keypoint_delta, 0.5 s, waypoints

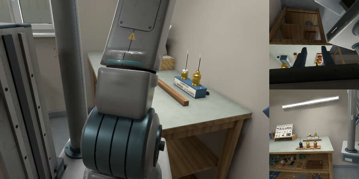R 289 164 307, -25 86 44, -88 -1 -48, 38. Base. Camera 432, 1 39 92, 100 -2 0

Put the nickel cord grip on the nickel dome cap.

R500500500 B572508629
